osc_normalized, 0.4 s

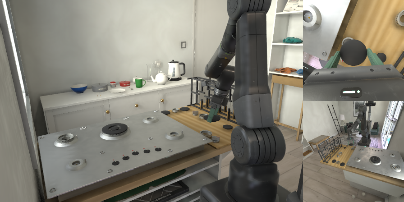R 441 -142 110, 21 15 -97, 58 -81 0, 79. Base. Camera -372 528 519, 88 -38 -30, -40 -91 -4

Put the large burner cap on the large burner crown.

[0.181, 0.582, 0.006, 0.000, 0.000, 0.000, -0.22, 0.000, 0.000, 0.000]
